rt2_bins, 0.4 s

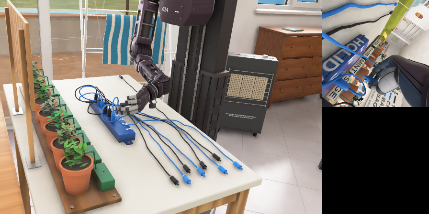R 427 94 96, 85 -50 -20, 50 87 -4, 8, tips 13 28 104, 20 49 105, 5 49 105, -8 36 47, -18 35 43. Base. Camera 1025 857 536, -66 -63 -40, -72 69 9

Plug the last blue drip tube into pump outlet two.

0 127 128 122 137 124 128 255 127 126 130 128 129 129 128 129 129 128 128 128 128 128 128 128 128 128
